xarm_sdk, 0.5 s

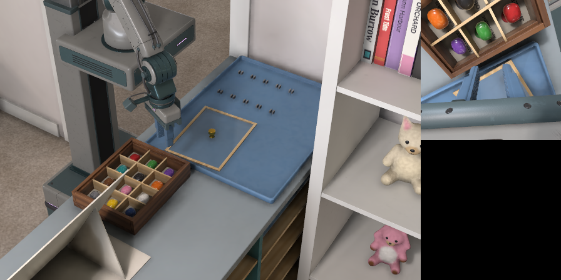R 433 -316 95, 1 2 -100, -91 41 0, 34. Base. Camera 1302 -1418 1291, -42 63 -65, 84 55 0
arm.set_servo_cartesian([432.9, -315.9, 94.5, 179.9, 1.4, -114.0])
arm.set_gripper_position(265)
base.move(0.0, 0.0, 0.0)

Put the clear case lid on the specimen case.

arm.set_servo_cartesian([471.2, -191.1, 86.2, 180.4, 0.5, -129.1])
